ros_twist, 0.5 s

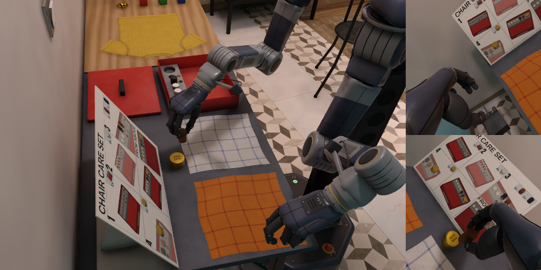R 511 65 899, 20 11 -97, 86 46 23, 18, tips 15 29 124, 24 64 126, 6 61 125, -10 41 56, -22 42 51. L 355 474 951, 11 0 -99, -99 0 -11, 46, tips 15 -16 125, 24 -77 126, 7 -77 125, -10 -40 66, -21 -39 60. Base. Camera 631 851 1633, -16 -71 -69, -98 20 3

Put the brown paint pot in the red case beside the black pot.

right_twist: {linear: {x: -0.016, y: -0.244, z: 0.000}, angular: {x: 0.00, y: 0.01, z: -0.27}}
right_gripper: {position: 0.003}
right_thumb: {thumb_x: 0.000, thumb_y: 0.000, thumb_z: 0.000}
right_index: {index_x: 0.001, index_y: -0.002, index_z: -0.001}
right_middle: {middle_x: 0.000, middle_y: 0.000, middle_z: 0.000}
right_ring: {ring_x: -0.001, ring_y: 0.002, ring_z: -0.002}
right_little: {little_x: 0.000, little_y: 0.000, little_z: 0.000}
left_twist: {linear: {x: 0.000, y: 0.000, z: 0.000}, angular: {x: 0.00, y: 0.00, z: 0.00}}
left_gripper: {position: 0.046}
left_thumb: {thumb_x: 0.000, thumb_y: 0.000, thumb_z: 0.000}
left_index: {index_x: 0.000, index_y: 0.000, index_z: 0.000}
left_middle: {middle_x: 0.000, middle_y: 0.000, middle_z: 0.000}
left_ring: {ring_x: 0.000, ring_y: 0.000, ring_z: 0.000}
left_little: {little_x: 0.000, little_y: 0.000, little_z: 0.000}
cmd_vel: {linear: {x: 0.000, y: 0.000}, angular: {z: 0.000}}
